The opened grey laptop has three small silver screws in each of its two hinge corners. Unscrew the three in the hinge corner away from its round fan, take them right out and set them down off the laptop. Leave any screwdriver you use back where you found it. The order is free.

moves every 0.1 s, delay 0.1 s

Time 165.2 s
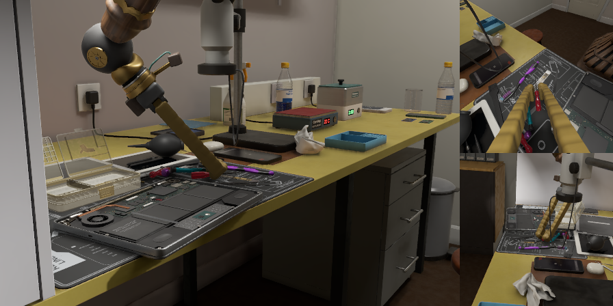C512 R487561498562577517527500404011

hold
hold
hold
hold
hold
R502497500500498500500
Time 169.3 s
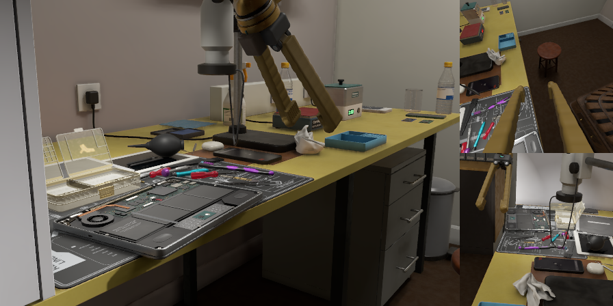C512 R533531474546577544569500428070

hold
hold
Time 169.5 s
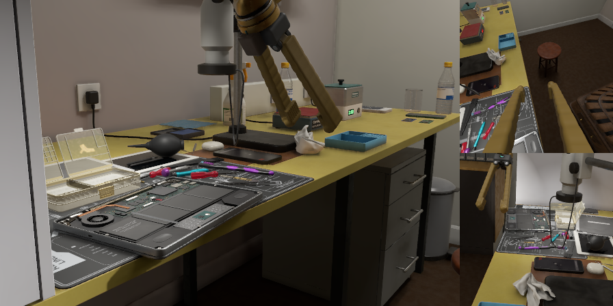C512 R533531474546577544569500428070

done
